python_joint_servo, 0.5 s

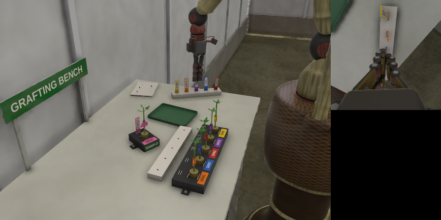R joints -4 12 35 93 4 42 -53, 558 52 94, -5 4 -100, 81 -58 -6, 1. Torso joints 247. Base. Camera -208 1210 669, 56 -68 -48, -77 -63 -1
arm.servo_j([-0.075, 0.217, 0.617, 1.618, 0.064, 0.730, -0.922])
arm.gripper.move(0.001)
torso.move(0.247)
base.move(0.000, 0.000, 0.000)

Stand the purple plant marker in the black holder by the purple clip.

arm.servo_j([-0.098, 0.157, 0.587, 1.641, 0.060, 0.798, -0.931])
arm.gripper.move(0.000)
